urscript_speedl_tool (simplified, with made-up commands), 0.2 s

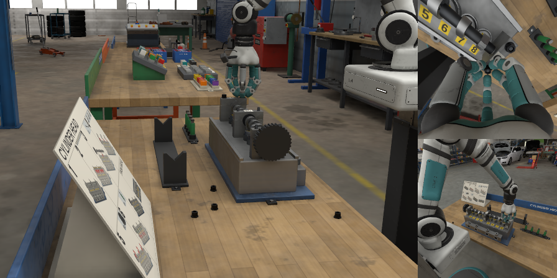R 112 273 1584, 0 100 0, 9 0 100, 20, tips 0 -18 147, 17 -6 147, 10 14 147, -11 15 146, -17 -6 146. Base. Camera 466, 0 26 96, 100 -1 0

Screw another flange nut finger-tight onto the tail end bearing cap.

speedl(in_tool([0.000, 0.001, 0.010, 0.00, 0.00, -0.04]), a=5)
rq_move(239)
set_thumb([0.000, 0.015, 0.000])
set_index([-0.015, 0.005, 0.000])
set_middle([-0.010, -0.015, 0.000])
set_ring([0.010, -0.015, 0.000])
set_little([0.019, 0.004, 0.000])
set_base([0.000, 0.000, 0.00])
